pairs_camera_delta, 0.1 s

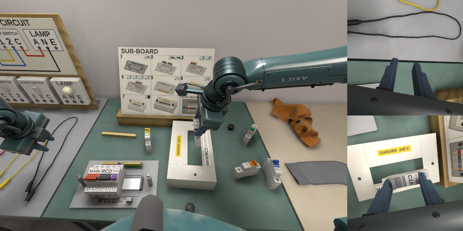R 78 31 496, -17 53 83, 2 -84 54, 46. L -416 92 514, -15 47 87, 12 -87 49, 27. Base. Head -7 43. Camera 540, 0 -73 -68

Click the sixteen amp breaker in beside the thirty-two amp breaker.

R: position x=-58 y=+19 z=-23 rotation rx=-0.3 ry=-1.4 rz=+1.5 grip=-10 | L: position x=+0 y=+0 z=+0 | base forward=+0 left=+0 turn_left=+0.0 | head pan=-0.1 tilt=+0.0
